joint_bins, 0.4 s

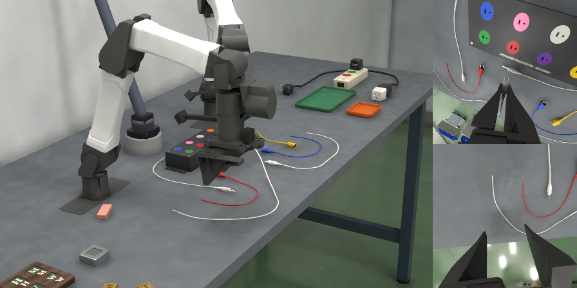R joints 4 18 86 75 90 3, 374 -279 109, 2 0 -100, -1 100 0, 75. L joints 51 5 111 44 88 52, 246 10 71, 18 -26 -95, 1 96 -27, 13. Camera 1068 -1537 751, -45 82 -37, 88 47 -2

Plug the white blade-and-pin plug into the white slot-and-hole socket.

170 67 198 95 124 163 255 160 79 172 103 167 117 9
